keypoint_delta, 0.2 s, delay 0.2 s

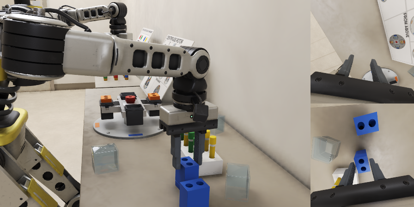R 68 300 599, 0 100 0, -93 0 -36, 40. L -151 196 1289, 0 100 0, 91 0 -40, 46. Base. Camera 367, 0 28 96, 100 0 0

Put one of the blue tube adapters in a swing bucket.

R500492501462500485536500513 L500500500 B500500500
